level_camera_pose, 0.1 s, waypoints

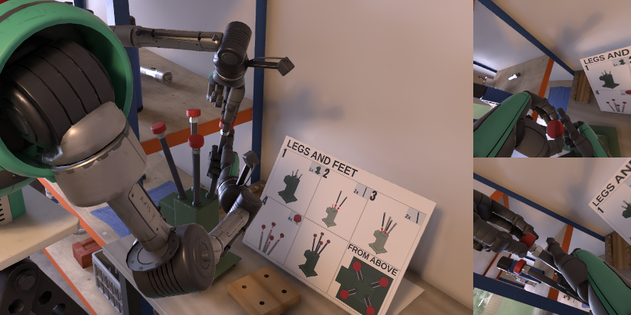R -78 579 1098, -81 -19 55, 53 14 84, 0, tips 64 98 77, 23 44 56, 5 45 53, -13 44 53, -28 41 61. L -14 504 1076, -18 98 -5, -7 -6 -100, 28, tips 15 -25 124, 24 -68 125, 6 -68 125, -10 -40 66, -21 -39 59. Base. Camera 897, 1 48 88, 100 -1 0
R481645524419481555553514584000t500500500i500500500m500500500r500500500l500500500 L497626519482598495493494400028t500500500i500500500m500500500r500500500l500500500 B500500500

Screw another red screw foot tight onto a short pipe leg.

R480645525418484555553514583000t500498503i500502500m500502499r500502499l500500499 L496626519480598495494494400010t502478493i498510497m500510496r500500498l500500498 B500499500
